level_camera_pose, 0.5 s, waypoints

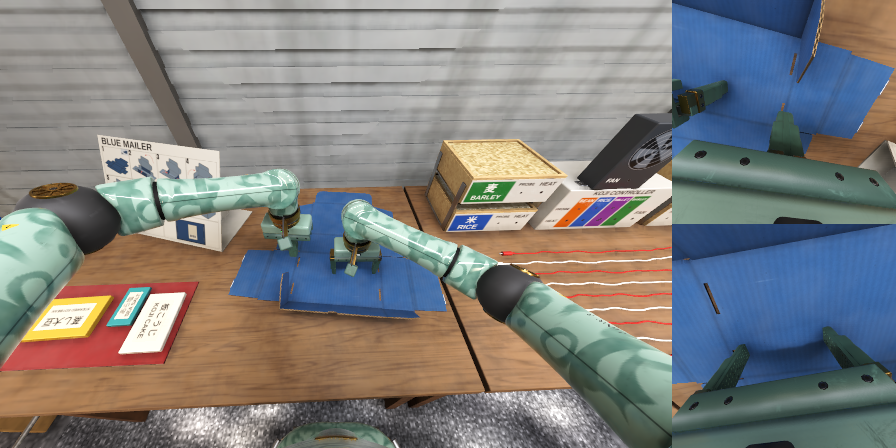R 52 551 354, 0 100 3, -100 0 -1, 103. L -114 485 367, 0 100 -1, -100 0 8, 0. Base. Head 0 46. Camera 566, 0 72 70, 100 0 0
R513638339500600503400500499103 L471621342500600499400500508000 B500500500 E500500

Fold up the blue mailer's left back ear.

R513641338501600503400501498104 L452625363500600500400500508000
